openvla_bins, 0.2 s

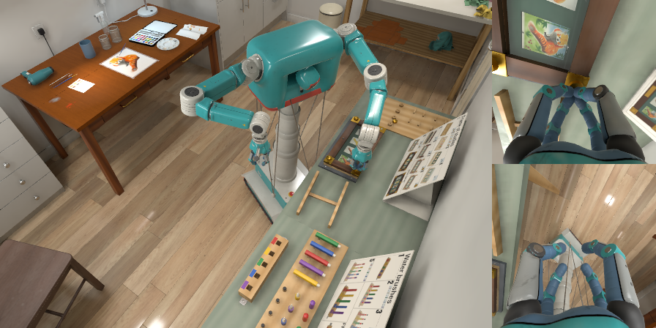R 59 -18 1428, 3 64 76, -57 -62 54, 36, tips 0 -25 123, 24 0 123, 0 25 123, -25 0 123. L 502 13 1496, 4 64 77, 89 -38 27, 1, tips 0 8 120, 9 0 120, 0 -7 120, -9 0 120. Base. Camera 1246, -4 -64 -77

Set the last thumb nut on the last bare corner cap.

128 128 128 128 128 128 74 128 128 128 128 128 128 128 128 128 128 128 128 130 128 127 128 128 128 57 128 139 130 140 128 131 128 115 131 116 128 131 128 128 128
